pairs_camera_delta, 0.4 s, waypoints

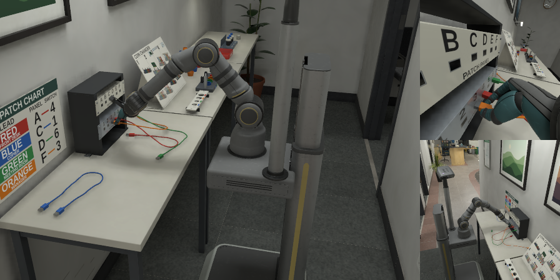R -377 -76 1726, -64 62 45, 20 -43 88, 2, tips 12 29 104, 13 50 105, 5 38 53. Base. Camera 797, 2 -90 -44

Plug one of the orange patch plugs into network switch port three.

position x=-10 y=+2 z=-2 rotation rx=+0.0 ry=+0.0 rz=+0.0 grip=-2 thumb thumb_x=+6 thumb_y=+29 thumb_z=-14 index index_x=+6 index_y=-29 index_z=-16 middle middle_x=+0 middle_y=+0 middle_z=+0 | base forward=+0 left=+0 turn_left=+0.0
